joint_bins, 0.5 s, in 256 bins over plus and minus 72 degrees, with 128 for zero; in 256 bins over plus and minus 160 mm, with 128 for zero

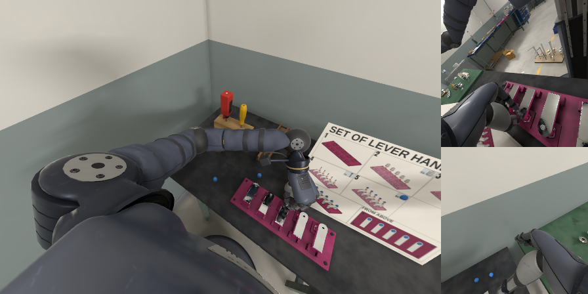R joints 52 62 -12 56 71 -71 36, 617 -614 1127, 38 57 -73, 70 -69 -17, 96, tips 15 -12 123, 21 106 124, 4 106 125, -13 107 122, -28 104 102. L joints 54 16 -66 98 90 -83 -56, 371 -58 950, -4 -4 -100, 62 78 -6, 0, tips 15 -36 125, 16 -56 126, 6 -44 72, -9 -40 64, -21 -39 58. Torso joints 754. Base. Head 35 52. Camera 112 43 1458, 50 35 -79, 57 -82 0

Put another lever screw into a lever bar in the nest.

128 128 128 128 128 128 128 255 128 128 128 128 128 128 128 128 128 128 128 128 128 128 128 127 128 128 127 127 129 127 0 128 129 129 128 126 128 128 128 128 128 128 128 128 128 128 128 128 128 128 128 128
